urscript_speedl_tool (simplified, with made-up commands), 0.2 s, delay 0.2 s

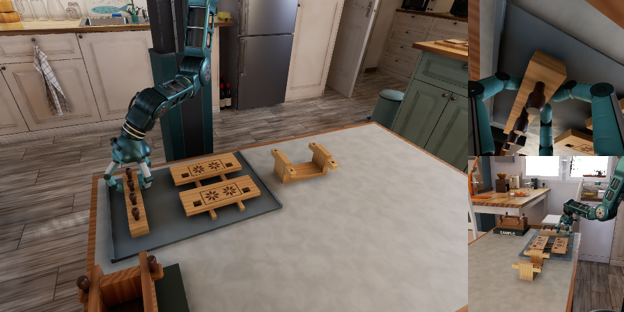R -259 511 567, 7 97 -21, 95 1 32, 36, tips 0 -43 141, 14 8 132, -17 10 133. Base. Camera 534, 1 57 82, 100 -2 0

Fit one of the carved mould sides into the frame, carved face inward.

speedl(in_tool([-0.001, 0.001, 0.003, 0.01, 0.01, 0.02]), a=5)
rq_move(219)
set_thumb([0.000, 0.000, 0.000])
set_index([0.005, 0.000, 0.001])
set_middle([-0.005, -0.005, 0.002])
set_base([0.000, 0.000, 0.00])
